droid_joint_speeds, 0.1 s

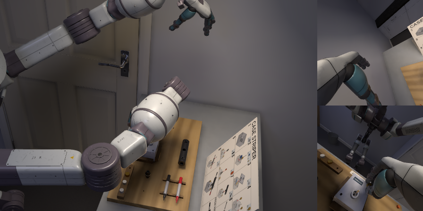R joints 130 16 -89 69 131 -107 -105, 736 26 97, -4 1 -100, -96 26 4, 8, tips 21 43 153, 33 71 155, 9 71 155. L joints 149 12 -67 38 53 -105 9, 940 195 477, -16 34 -93, -99 -4 16, 119, tips 21 14 152, 30 -130 154, 6 -130 154. Torso joints 295. Base. Camera 548 -1089 1157, 17 76 -63, 98 -17 6

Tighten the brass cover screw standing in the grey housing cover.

[0.07, 0.53, -0.07, 0.61, 0.08, 1.31, 1.54, 1.00, 0.000, 0.007, -0.011, 0.000, 0.000, 0.000, 0.000, 0.000, 0.000, 0.03, -0.02, 0.00, -0.05, 0.00, 0.01, -0.03, 0.00, 0.000, 0.000, 0.000, 0.000, 0.000, 0.000, 0.000, 0.000, 0.000, -0.012, 0.000, 0.000, 0.00]
